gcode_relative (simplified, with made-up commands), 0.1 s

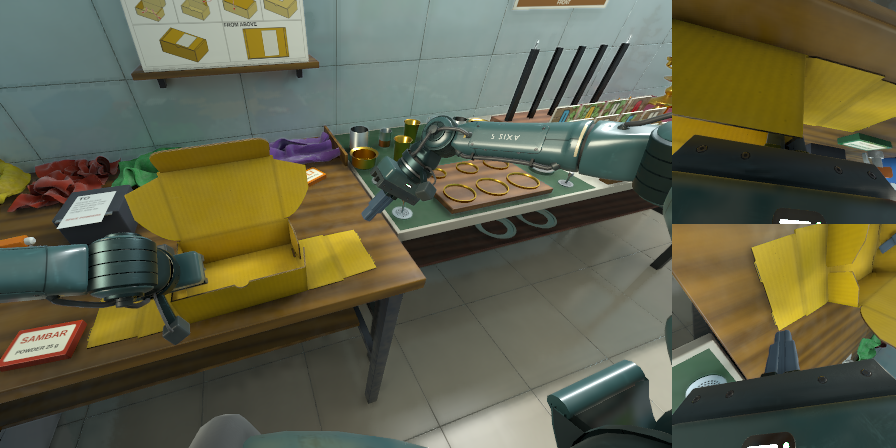R 545 -253 59, 15 58 -80, 1 81 58, 0. L 507 125 27, 58 0 -82, -1 100 0, 2. Base. Camera 110 -28 438, 72 -25 -64, -33 -95 0

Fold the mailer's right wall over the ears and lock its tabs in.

T1 G91 G1 X0.3 Y0.3 Z-0.6
T2 G91 G1 X0.0 Y0.0 Z0.0 A0.0 B0.0 C0.0 S0.0
